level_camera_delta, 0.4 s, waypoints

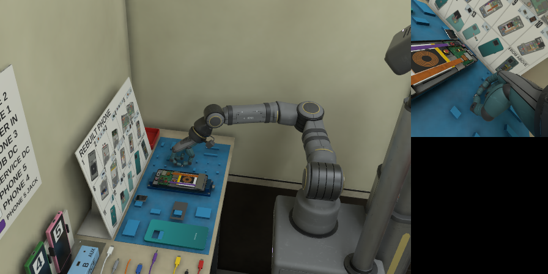R -58 924 1155, 1 99 -12, -100 1 2, 0, tips 15 30 90, 16 47 92, 5 37 58. Base. Camera 928, 2 57 82, 100 -3 0

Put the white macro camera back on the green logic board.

R474466461500510500500t501504498i500496498m500500497 B500500500
